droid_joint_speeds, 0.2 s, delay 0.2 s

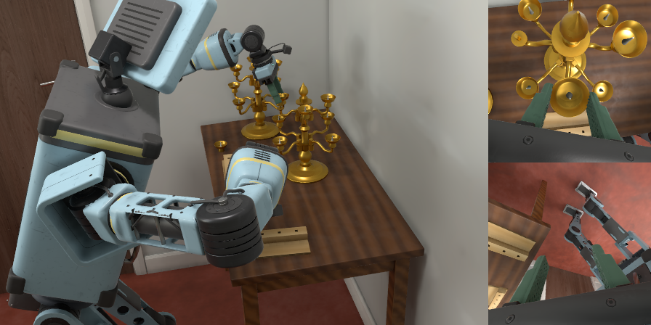R joints 132 48 -106 128 -65 73 -60, 333 -146 253, -25 20 -95, -72 -70 4, 60. L joints 93 69 -52 89 82 -89 -4, 552 478 294, 33 -11 -94, -34 -94 -1, 45. Torso joints 434. Base. Camera 249 -1234 1055, 9 86 -50, 99 -14 -8

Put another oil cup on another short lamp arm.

[0.00, 0.00, 0.00, 0.00, 0.00, 0.00, 0.00, 0.46, -0.01, 0.00, 0.00, -0.01, 0.00, 0.01, -0.01, 0.68, 0.000, 0.000, 0.000, 0.00]
